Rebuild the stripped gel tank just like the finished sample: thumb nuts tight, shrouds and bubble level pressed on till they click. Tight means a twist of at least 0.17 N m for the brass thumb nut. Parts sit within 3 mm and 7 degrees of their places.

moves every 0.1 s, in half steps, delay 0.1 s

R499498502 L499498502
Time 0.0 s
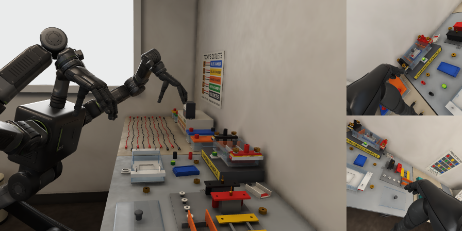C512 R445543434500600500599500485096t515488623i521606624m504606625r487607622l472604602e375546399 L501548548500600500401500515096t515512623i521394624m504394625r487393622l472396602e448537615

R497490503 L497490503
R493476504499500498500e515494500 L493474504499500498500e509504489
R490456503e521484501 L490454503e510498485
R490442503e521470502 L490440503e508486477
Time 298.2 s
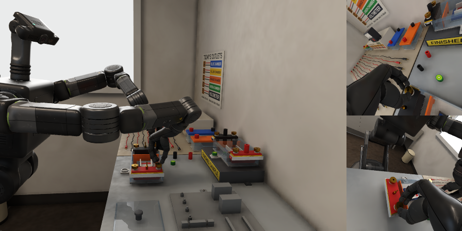C512 R490592472499600501416499554012t515533624i523560625m506561625r490540566l479539559e453545415 L483592533500600501447501415013t515467624i524439626m506439625r491460566l479460559e428522576

hold
hold
R500500500 L500500500
hold
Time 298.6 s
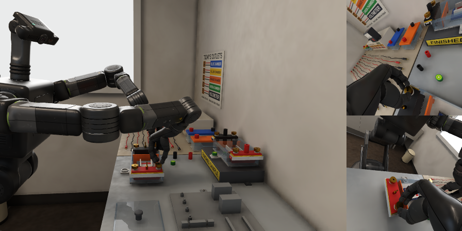C512 R490592472499600500416499555012t515533624i523560625m506561625r490540566l479539559e453545416 L483592533500600501447500415013t515467624i524439626m506439625r491460566l479460559e428522575

hold
hold
R498504501 L498506501
R498510501499508498500 L498512501500508500500
R498512501499546498500 L499512502500546500500
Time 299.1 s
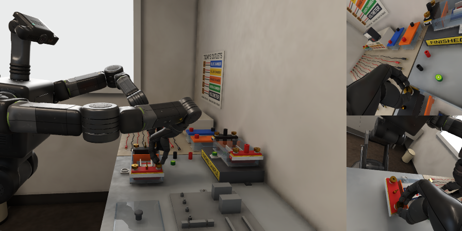C512 R491593472500600500416499555012t515533624i523560625m506560625r490540566l479539559e453545416 L483593533500600501446501416012t515467624i524439626m506440625r491460566l479460559e428522575

R499508498499590498500m500501501e476508403 L498508501498590501500e459500569
R499508498500618500500t500505499i500499500m500500501e465502381 L498508501499618502500t500499500i499502500e442502591
R499506498501626502500t501513496i499495498m500497499r500501498l500500498e455492380 L498506499499624502500t500492497i499505498m501500500r500500498l500500499e434510591
R499506498501618502500t502520493i499492497m500494498r500500497 L496506501500618500500t501484495i498508497m500503499r500500497l500500497
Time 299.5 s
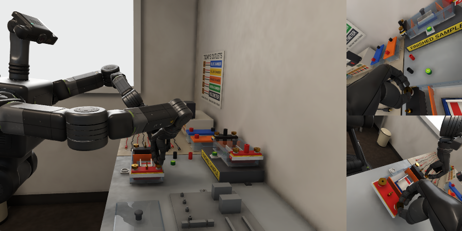C512 R490593473501600500459501591009t515534624i523559625m506558623r490540566l479539559e449546402 L483593533500600501409500458011t516467624i524440626m506443623r491460566l479460559e422522586

R499506498502610499500t502516494l501500497e461464424 L496506501498610501500e445510563
R498506501502598499500t503513495i499494498m500497499r500500497 L497506503500600500500i499506499m500503500r500500497
R496506501502588499500t503509497i499495499m500501501r500500497l501501498e482472472 L501506504498588501500t501488496i499506498r499500497l501499498e471502529
R496506501501578502500t503506499i499497500m500504502l500500498e485454483 L504506505498578499500t501492498i500504499m500499501l501499498
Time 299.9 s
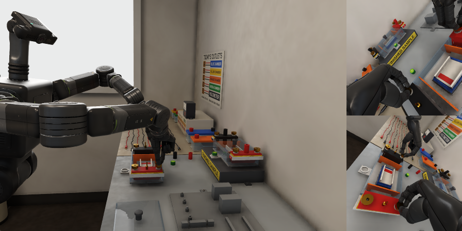C512 R490593472500600500528500596003t513538623i524558624m506553622r490540562l479539556e442540386 L482593533499600501404499527002t515462623i523443625m506446622r491460563l479460556e412524598

R497506503501576502500t503503499i500498500m500505502r500500497l500500498 L504506505499574498500t500496498i500502499m500497501r500500497l501499498
R496506501500576500500t503502500i499500500l500500498e499476502 L504506505499574498500t500498499i500501500m500496502l500500498e498550515
R497506503500576500500t503500500i500501500m500503501r499501498 L505506505500576500500t499499500i500499500m500496502r500499497l500500498e509578510
R499506502500578500500t503499500m500503501r499502500l500501500 L505504503498578501500t499501500m500495502r500499499e517594502
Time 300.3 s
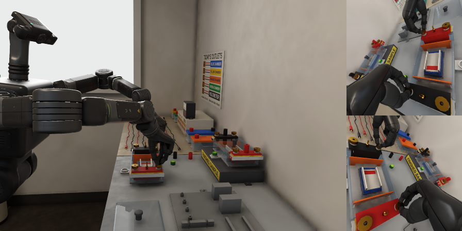C512 R490593472500600500571500571005t512537623i523558625m506557623r491540559l479540554e440533384 L482593533500600501428499569004t516463623i523444624m506445623r490460560l479459554e409528601

R499506502501588502500m500503502r499501501l500500501 L505504503498590501500i500498500l500500501e529598484
R499506502501602502500t503498501i500502501r500500502l500500502 L503506503498604501500t498501500i500498501r500500502
R499506502500616500500t503501500i500501500r500500502 L501506504498616501500m501496502r500500503l500501503
R498506501498624501500t502505499i500498500m500500501r500501500 L501506502500622500500t498497500i500501500m500498501
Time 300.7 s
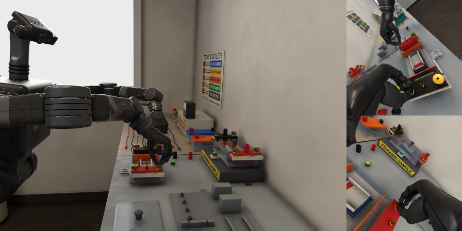C512 R490593473500600501598500518007t514536623i523559625m506558623r490541560l478540555e443532390 L483593534500600501480499598007t517464623i523442625m506443623r490459560l478460554e414544599

R498506501498626501500i500497499r500501498l500501498e541500611 L500506500500626500500t499495499i500503499m500500501r499499499l500500499
R498506501500626500500t501504499 L499506498500628500500m500500501r500500497l501499498
R496502501500598500500t501503499i500500499m500500501 L498502501501600502500t500498499m500499501
R496496501500552500500t501502500i500501501m500501501 L498496501501552502500t499500500m500498501r500500499
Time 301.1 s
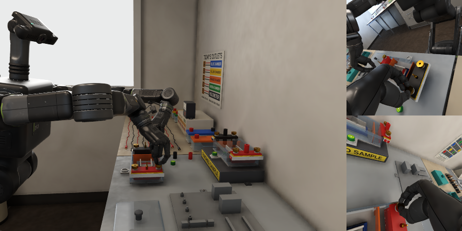C512 R491593472501600501581500441005t514537623i523556624m506558623r490542559l478541553e451531409 L483593534501600500558500582006t516463623i524441625m506444623r490459559l479460554e428547581

R496492501498488501500t501500500i500502501r500500501l501499501 L498492501502488499500i500502500r500500501
R496494501500430500500t501501500i500501501 L496494501502430499500t499501500r500500502l500500501
R496494499500392500500t501500500 L497494503500390500500t500504501i499499500m500497501r500501504l500501504
R495496497500376500500t500496501i500502500m500502501r500499507l500499505 L496496501500376500500t500504501l500501503e425504605
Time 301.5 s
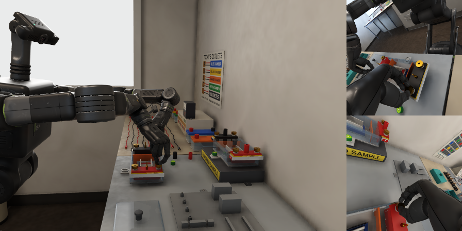C512 R490593473500600500589500454006t515537623i523558625m506559624r490542560l479540554e451532410 L483593534500600501545499589007t515463623i524441625m506442624r490459560l479459554e429547580

R497496497500378500500r500499506l500499505 L498496499499378498500i499498500
R499498496502384499500r500499505e459508410 L498498499499384498500i500499500r500500502l500500502
R499498498502392499500 L498496499498390499500r500500502
R499498498502400499500 L498496499498400499500
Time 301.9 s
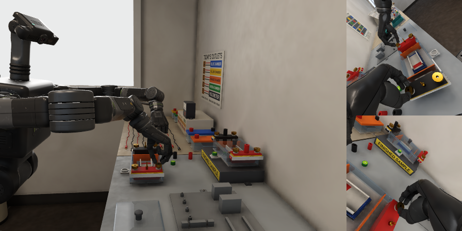C512 R490593472499600499595501531011t515534624i523560625m506560625r490540566l478539559e444533391 L483593534500600502468498595012t515467624i523440625m506439625r490460564l479460558e415547598

R499500498502404499500 L495498497498406499500r500500502l500500501
R502498499504410499500 L498498499499410498500e485462512
R502496499504414499500 L498498499500414500500
R500498500502416499500 L498498499500416500500e508468492
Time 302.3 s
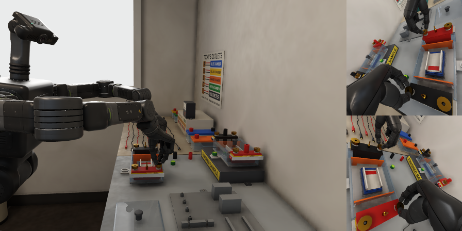C512 R490593472500600500559500580012t515533624i523560625m506561625r490540566l478539559e440536384 L483593534500600501419500558012t515467624i523440625m506439625r490460566l478460559e409541604

R499496498499412498500 L499498498500412500500
R498498501499404498500 L499498498499404498500
R498500499500396500500 L499498498499394498500e551488451
R498500501500386500500 L499498498500386500500
